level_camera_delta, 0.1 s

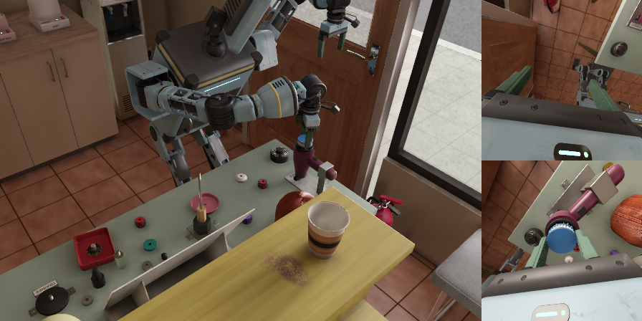R 246 912 1245, 0 100 1, 10 1 -99, 53. L 370 744 1615, 0 100 0, -77 0 -64, 110. Base. Camera 1900, 1 63 78, 100 -2 0

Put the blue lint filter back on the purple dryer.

R500512500500500500497 L500500500 B500500500
